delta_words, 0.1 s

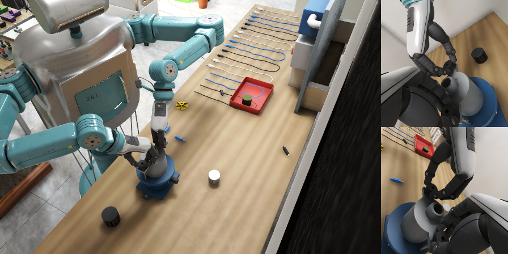R -174 745 549, -1 100 -1, 94 1 33, 17, tips 16 31 124, 22 62 125, 4 64 125. L -121 745 641, 0 100 0, 5 0 100, 18, tips 15 -30 124, 21 -63 125, 4 -63 126. Camera 920, -2 73 68, 100 3 0

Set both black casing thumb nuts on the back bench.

R near 1 ccw 25 close 15t499513496i499491497m500497499 L near 1 ccw 26 close 15t502486496i499510497m500505498
